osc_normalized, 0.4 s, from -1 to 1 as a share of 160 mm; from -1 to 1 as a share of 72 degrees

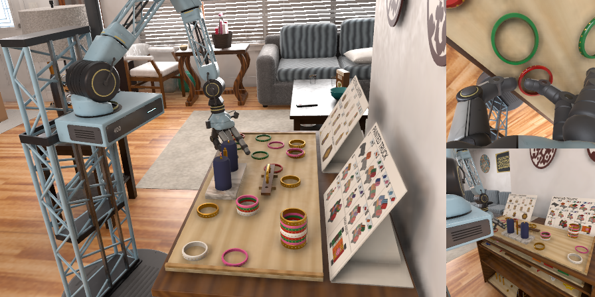R 344 385 17, 11 -5 -99, 86 -50 12, 12, tips 0 -19 158, 30 124 157, 0 16 160, -30 124 157. Base. Camera 1045 -1046 723, -41 82 -40, 91 41 -7

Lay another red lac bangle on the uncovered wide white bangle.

[-0.001, -0.001, -0.009, 0.000, 0.000, 0.000, 0.99, 0.000, 0.016, 0.000, 0.000, 0.000, 0.000, 0.000, -0.038, -0.002, 0.000, 0.000, 0.000, 0.000, 0.000, 0.000]
